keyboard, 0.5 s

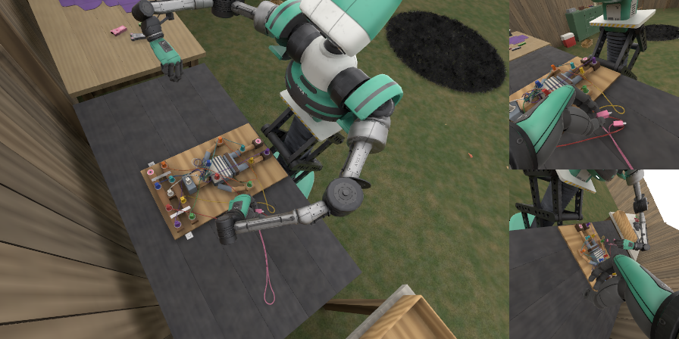R -233 704 749, -11 98 -17, 83 0 -56, 11, tips 22 31 124, 21 63 126, 5 50 120, -9 33 67, -20 34 60. L 99 849 278, 46 89 3, 6 0 -100, 1, tips 22 -36 125, 21 -59 127, 5 -44 117, -9 -33 67, -20 -34 60. Base. Camera 928, 11 88 46, 99 -12 0

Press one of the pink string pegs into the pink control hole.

L> a102 r42 w67 k4 q9 j21 x1
